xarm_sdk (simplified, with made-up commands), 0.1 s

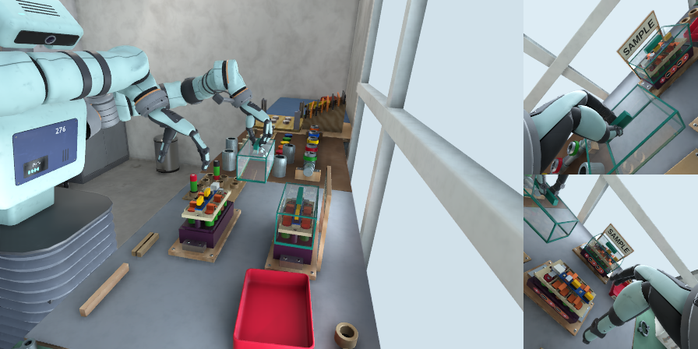R 516 -51 201, -1 -1 -100, 100 0 -1, 81, tips 13 -10 103, 20 89 104, 5 90 105. L 624 203 182, 0 0 -100, -100 0 0, 5, tips 12 -30 105, 16 -48 106, 7 -48 105. Base. Camera 785 -607 426, -16 91 -38, 98 19 5
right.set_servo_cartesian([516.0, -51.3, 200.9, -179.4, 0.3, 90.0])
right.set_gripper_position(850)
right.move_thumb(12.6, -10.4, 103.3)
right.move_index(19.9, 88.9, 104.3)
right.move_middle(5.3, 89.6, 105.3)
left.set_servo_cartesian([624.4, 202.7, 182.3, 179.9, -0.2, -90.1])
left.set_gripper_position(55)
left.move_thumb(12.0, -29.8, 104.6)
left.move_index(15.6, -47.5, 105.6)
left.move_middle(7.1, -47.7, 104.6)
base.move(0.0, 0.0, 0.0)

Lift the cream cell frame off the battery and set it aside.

right.set_servo_cartesian([537.3, -19.1, 170.9, -179.9, -0.1, 90.0])
left.set_servo_cartesian([631.0, 220.0, 139.7, 180.0, -0.1, -90.0])
left.set_gripper_position(0)
left.move_thumb(16.0, -61.8, 87.6)
left.move_index(16.7, -30.0, 97.8)
left.move_middle(4.1, -32.7, 96.6)
base.move(0.1, 0.0, 0.0)
